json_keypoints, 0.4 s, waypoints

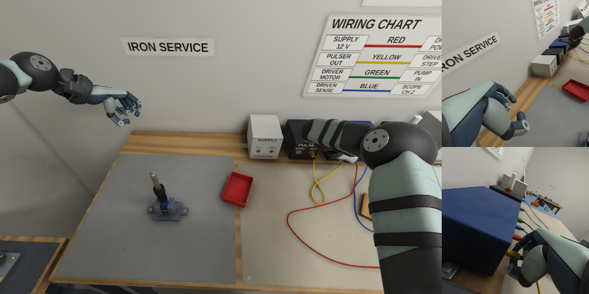R 605 -440 39, 39 -19 -90, -25 -96 9, 0, tips 11 30 90, 15 47 92, 6 38 53, -9 36 47. L 539 232 260, -18 -39 -90, -90 43 -1, 12, tips 14 -22 91, 14 -57 92, 5 -36 63, -8 -34 56. Base. Head 0 45. Camera 132 1 569, 71 0 -71, 0 -100 0
{"right": {"points": [557.6, -416.8, 146.9, 607.5, -430.0, 38.1, 602.4, -449.3, 39.9], "thumb": [11.1, 29.9, 89.8], "index": [15.4, 47.0, 91.8], "middle": [5.5, 38.0, 52.7], "ring": [-8.9, 36.0, 47.2]}, "left": {"points": [560.4, 279.1, 368.4, 524.3, 238.5, 260.2, 552.8, 224.9, 260.4], "thumb": [14.4, -22.5, 90.8], "index": [14.4, -56.9, 91.5], "middle": [5.5, -36.4, 62.5], "ring": [-8.3, -34.0, 55.9]}, "base": [0.0, 0.0, 0.000], "head": [0.000, 0.787]}

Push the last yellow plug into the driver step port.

{"right": {"points": [571.4, -414.4, 147.3, 622.5, -429.5, 39.3, 616.7, -448.6, 41.1], "thumb": [18.8, 55.5, 69.0], "index": [22.4, 21.9, 67.8], "ring": [-8.9, 36.0, 47.1]}, "left": {"points": [562.7, 278.5, 367.1, 526.1, 238.0, 259.1, 555.1, 224.1, 259.2], "thumb": [14.5, -22.4, 90.8], "index": [13.9, -57.2, 91.5], "middle": [5.5, -36.2, 62.4], "ring": [-8.3, -34.2, 56.1]}, "base": [-0.1, 0.0, 0.000]}
